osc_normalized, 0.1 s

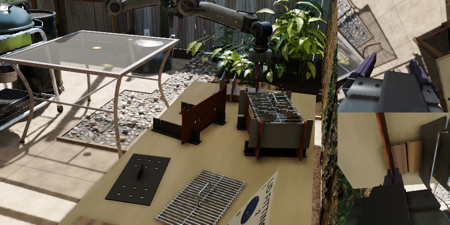R 464 -605 117, 1 -1 -100, -71 71 -1, 8. L 450 112 217, 0 0 -100, 0 -100 0, 94. Base. Camera -711 -1831 661, 46 79 -40, 87 -50 0

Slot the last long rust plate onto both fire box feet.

[-0.001, 0.001, 0.049, 0.000, 0.000, 0.000, 0.99, 0.000, 0.000, 0.000, 0.000, 0.000, 0.000, -1.00, 0.000, 0.000, 0.000]
